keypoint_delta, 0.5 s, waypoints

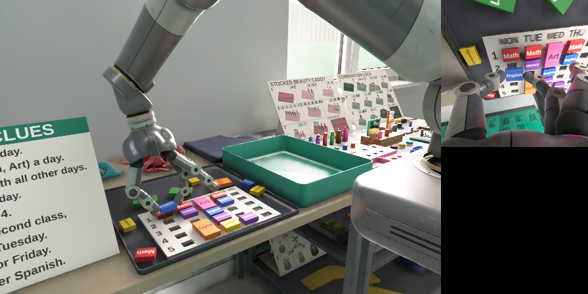R -136 317 633, 20 98 -4, 90 -16 41, 35, tips 0 -30 176, 30 111 167, 0 28 178, -30 111 167. Base. Camera 387, -1 29 96, 100 3 0

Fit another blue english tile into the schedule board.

R499524499515498506488503497t500503499i500500500m500496499r500500500 B500500500
